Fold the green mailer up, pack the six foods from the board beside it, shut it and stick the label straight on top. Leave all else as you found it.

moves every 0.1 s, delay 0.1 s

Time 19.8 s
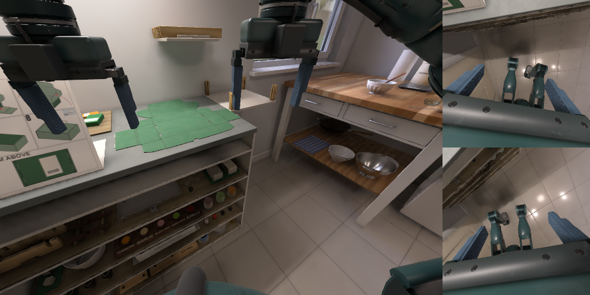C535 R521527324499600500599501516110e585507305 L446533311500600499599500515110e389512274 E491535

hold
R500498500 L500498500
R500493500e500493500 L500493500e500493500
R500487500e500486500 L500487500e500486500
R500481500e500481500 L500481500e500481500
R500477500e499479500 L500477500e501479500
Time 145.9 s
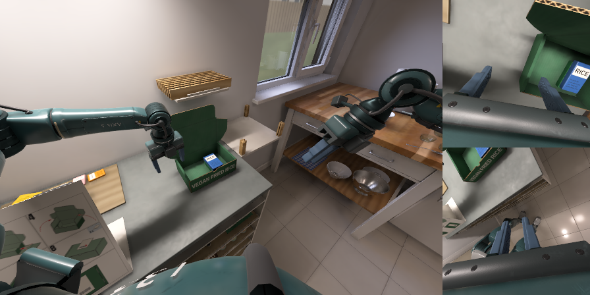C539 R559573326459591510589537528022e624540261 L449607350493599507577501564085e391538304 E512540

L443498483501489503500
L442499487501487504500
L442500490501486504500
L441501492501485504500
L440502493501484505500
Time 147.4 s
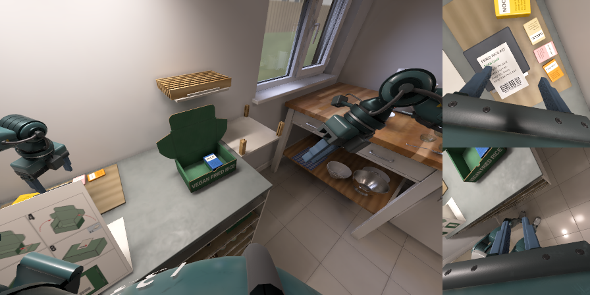C539 R559573326459591510589537528022e624540261 L354606334470595500508503600085e368542259 E512540

L442501492502485504500
L442501493502485504500
L455501494501488504500
L479500498
hold
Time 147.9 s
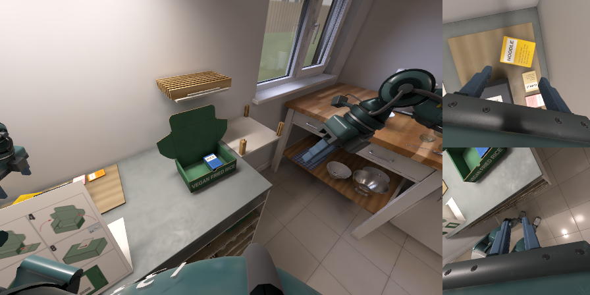C539 R559573326459591510589537528022e625540261 L324607329464593493481501598085e368542263 E512540

hold
hold
hold
L500500501500500500525
hold
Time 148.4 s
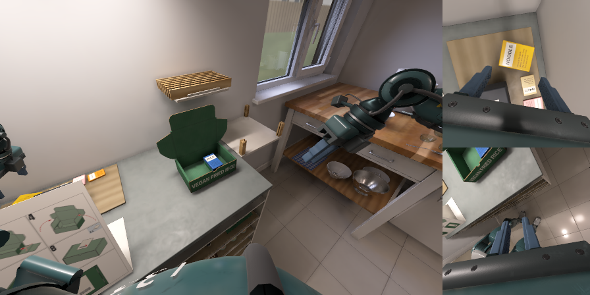C539 R559573326459591510589537528022e624540261 L323607329463593492481500598085e368542263 E512540

hold
hold
hold
hold
L499503499
L493517498500499500500
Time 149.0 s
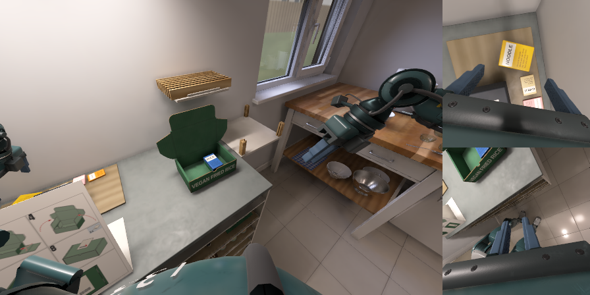C539 R559573326459591510589537528022e624540261 L323607329463593492481500598110e368542264 E512540

L487533497
L484541497
L484541497
L484539497
L485537497
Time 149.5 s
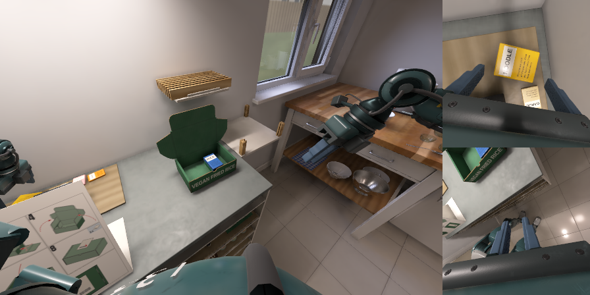C539 R559573326459591510589537528022e625540261 L317623328464593492480501598110e370545270 E512540

L487531498
L490523499
L495512499
hold
hold
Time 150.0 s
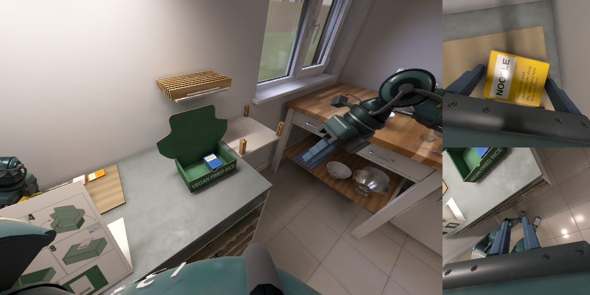C539 R559573326459591510589537528022e624540261 L311637327463593492480500598110e375552280 E512540

hold
L500500500501500500480
hold
L500500500500500500500
hold
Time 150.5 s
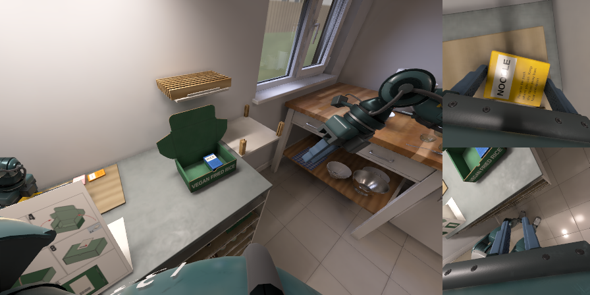C539 R559573326459591510589537528022e624540261 L311637327463593493480500598097e375552280 E512540

hold
hold
L500501500500500500494
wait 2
L500488500
L500473500
L500457499
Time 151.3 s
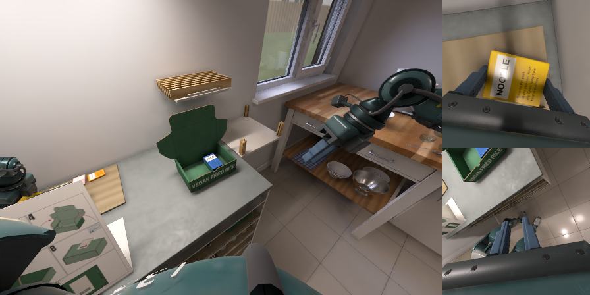C539 R559573326459591510589537528022e625540261 L311636327463593493480500598094e374551279 E512540

L504449500
L519454502500498500500
L537466505500497500500
L550480507500496500500
L556491508499495500500
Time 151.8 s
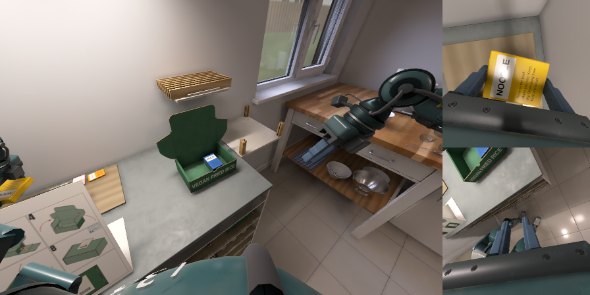C539 R559573326459591510589537528022e625540261 L319613328464593492478499598094e369543265 E512540

L559496509499495500500
L560497509500495499500
L561497508500495499500
L561497508499495499500
L560498508499495499500
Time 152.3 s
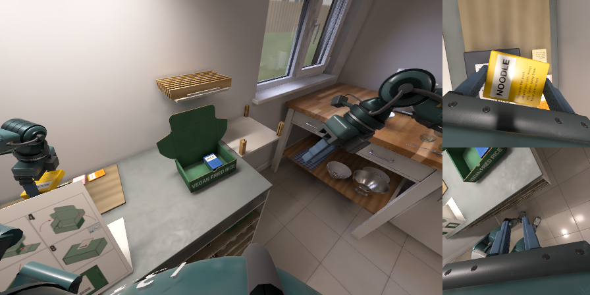C539 R559573326459591510589537528022e624540261 L350609332464593489469499595094e369542264 E512540

L560498508499496499500
L560497508500496500500
L560496509500495500500
L560496509500495499500
L560497508499496499500
